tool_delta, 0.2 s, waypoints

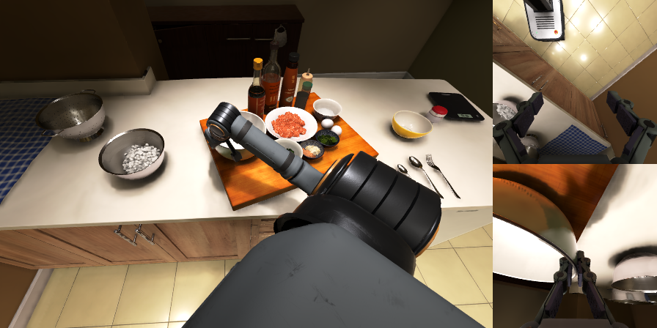R -109 519 491, -25 85 45, -79 9 -61, 6. L -485 260 -90, 0 100 0, -67 0 -74, 106. Camera 639, 0 79 61, 100 0 0

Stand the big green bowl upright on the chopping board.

R501500500500500499495 L500500500500500500500
